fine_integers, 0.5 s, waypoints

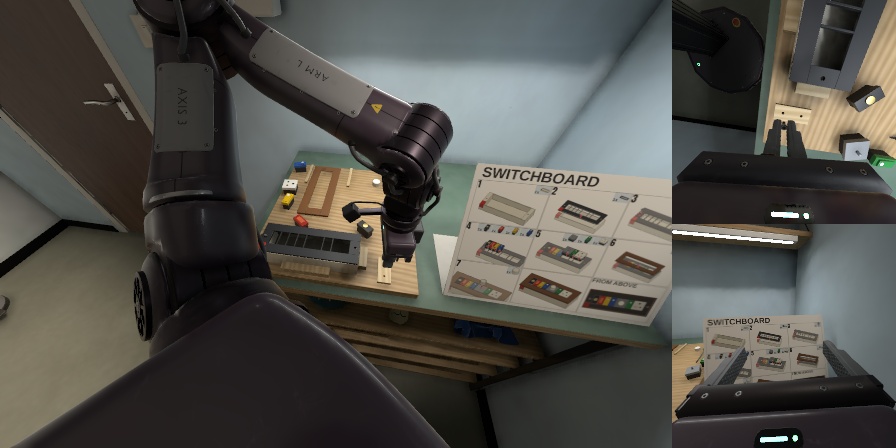R 496 -159 1146, 87 49 -7, 50 -86 11, 110. L 366 203 956, 0 0 -100, 69 72 0, 8. Base. Head 50 47. Camera 105 61 1365, 43 53 -73, 77 -64 0
49591,-15865,114580,-20144,-6492,-19295,11000,36579,20261,95579,11692,29127,-41,780,0,0,0,8810,8200

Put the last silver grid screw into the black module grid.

49596,-15787,114580,-20143,-6494,-19303,11000,35131,26835,96996,-543,31477,-7,45,-11,-2,1,8807,8200
